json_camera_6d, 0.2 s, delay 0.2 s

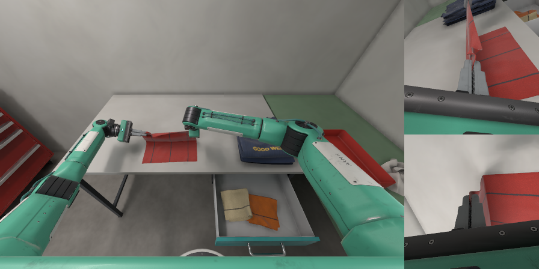R -37 -20 784, 0 22 97, 2 97 -22, 2. L -311 -4 803, 97 12 22, -7 97 -25, 2. Base. Head 0 45. Camera 1469, 0 -70 -71
{"right": {"position": [-0.037, -0.020, 0.784], "rotation": [1.000, -0.017, 0.008, 0.018, 0.975, -0.223], "gripper": 0.002}, "left": {"position": [-0.311, -0.004, 0.803], "rotation": [0.242, -0.230, -0.943, -0.067, 0.965, -0.253], "gripper": 0.002}, "base": [0.000, 0.000, 0.000], "head": [0.001, 0.785]}

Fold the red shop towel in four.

{"right": {"position": [-0.037, 0.004, 0.777], "rotation": [1.000, -0.012, 0.001, 0.012, 0.996, -0.091], "gripper": 0.000}, "left": {"position": [-0.312, 0.012, 0.797], "rotation": [0.281, -0.057, -0.958, -0.205, 0.972, -0.118], "gripper": 0.002}, "base": [0.000, 0.000, 0.000], "head": [0.001, 0.786]}
